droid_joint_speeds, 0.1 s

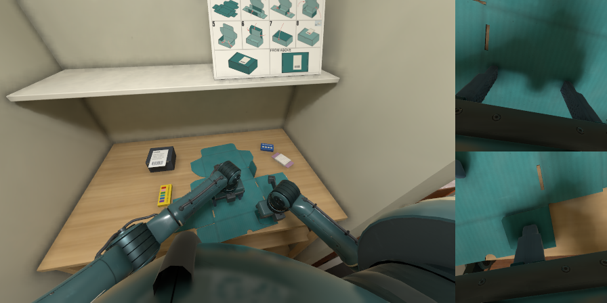R joints -6 31 -19 121 22 -94 28, 331 -232 22, 17 1 -99, 4 -100 0, 0. L joints 40 -11 -63 63 26 -90 62, 431 -97 15, 9 1 -100, 5 -100 0, 99. Torso joints 475. Base. Head -14 43. Camera 107 -18 608, 71 -17 -68, -24 -97 0

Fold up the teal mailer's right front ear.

[0.07, 0.07, 0.13, 0.19, 0.16, -0.25, 0.01, 1.00, 0.00, 0.00, 0.00, 0.00, 0.00, 0.00, 0.00, 0.09, 0.000, 0.000, 0.000, 0.00, 0.00, 0.00]
